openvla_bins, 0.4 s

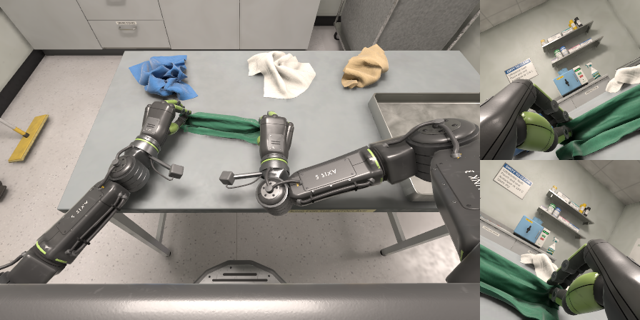R 65 -97 616, -1 -38 92, 11 -92 -38, 0, tips 14 37 125, 24 48 125, 6 48 126, -10 43 56, -22 42 51. L -152 -127 635, 32 -32 89, -11 92 37, 0, tips 16 -39 125, 25 -50 126, 6 -48 126, -10 -43 56, -22 -42 51. Base. Head 0 58. Camera 1327, 0 -53 -85

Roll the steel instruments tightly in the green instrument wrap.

127 126 121 140 130 127 0 128 128 128 128 128 128 128 128 128 128 128 128 128 128 128 128 127 121 140 130 127 0 128 128 128 128 128 128 128 128 128 128 128 128 128 128 128 128 128 128 128 128
